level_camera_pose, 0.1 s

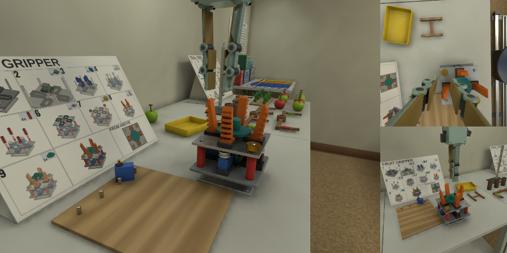R 68 59 534, 0 100 0, 79 0 -62, 34. Base. Camera 278, 1 31 95, 100 -2 0
R517515384500600500579500438034 B500500500

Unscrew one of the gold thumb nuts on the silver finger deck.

R519520385500600500550500414034
